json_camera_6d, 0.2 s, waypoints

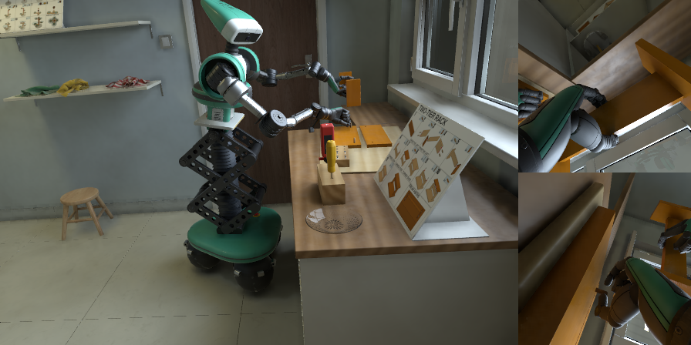R 468 -244 1949, 89 43 -15, 33 -37 87, 8, tips 18 31 106, 18 64 108, 6 43 74, -10 40 64, -21 39 58. L 498 -474 2079, 100 -9 -4, -10 -92 -37, 54, tips 15 -12 124, 24 -81 125, 7 -81 126, -10 -43 56, -22 -42 51. Base. Camera 1291, -9 -93 -36
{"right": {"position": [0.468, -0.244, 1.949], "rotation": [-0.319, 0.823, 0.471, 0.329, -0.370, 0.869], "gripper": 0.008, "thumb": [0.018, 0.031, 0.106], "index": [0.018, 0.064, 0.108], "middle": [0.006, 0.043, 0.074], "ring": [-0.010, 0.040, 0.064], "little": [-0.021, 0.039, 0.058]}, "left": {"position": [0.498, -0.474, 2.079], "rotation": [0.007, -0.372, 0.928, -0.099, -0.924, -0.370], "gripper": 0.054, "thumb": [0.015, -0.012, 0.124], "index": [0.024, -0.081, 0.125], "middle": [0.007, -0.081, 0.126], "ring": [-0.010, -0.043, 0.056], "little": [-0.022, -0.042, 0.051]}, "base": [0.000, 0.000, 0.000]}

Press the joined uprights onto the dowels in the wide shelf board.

{"right": {"position": [0.453, -0.269, 1.943], "rotation": [-0.321, 0.821, 0.472, 0.330, -0.370, 0.868], "gripper": 0.009, "thumb": [0.018, 0.030, 0.107], "index": [0.018, 0.064, 0.108], "middle": [0.006, 0.044, 0.073], "ring": [-0.010, 0.040, 0.066], "little": [-0.021, 0.039, 0.060]}, "left": {"position": [0.498, -0.475, 2.078], "rotation": [0.007, -0.375, 0.927, -0.097, -0.923, -0.373], "gripper": 0.040, "thumb": [0.017, -0.041, 0.119], "index": [0.023, -0.064, 0.122], "middle": [0.006, -0.065, 0.122], "ring": [-0.011, -0.042, 0.056], "little": [-0.022, -0.042, 0.051]}, "base": [0.000, 0.000, 0.000]}
